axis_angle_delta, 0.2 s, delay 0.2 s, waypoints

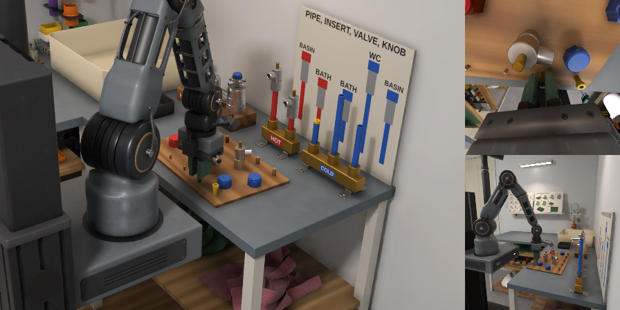R 347 137 802, 0 1 -100, 26 -97 -1, 13. Base. Camera -546 -1057 1667, 56 67 -48, 79 -62 5

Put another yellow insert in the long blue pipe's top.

position: 0.0 0.0 0.6; rotation: -0.64 0.27 -0.72 0.4; gripper: 0.9
base: 0.0 0.0 0.0
